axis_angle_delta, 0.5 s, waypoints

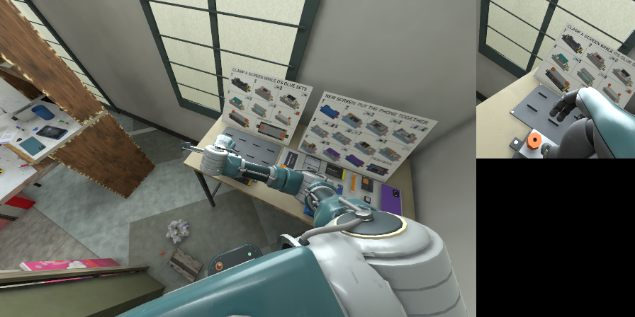R 515 -73 138, 28 6 -96, 78 -59 19, 43, tips 15 18 124, 24 75 125, 6 76 126, -10 41 66, -21 39 60. Base. Head -18 57. Camera 119 -25 692, 51 -17 -84, -32 -95 0

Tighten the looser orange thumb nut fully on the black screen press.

position: -2.0 -0.3 4.4; rotation: 0.21 -0.98 0.00 22.1; thumb: -0.1 0.0 0.0; index: 0.0 0.0 0.0; middle: 0.0 0.0 0.0; ring: 0.0 0.0 -0.1; little: 0.1 0.0 0.0
base: 0.0 0.0 0.0
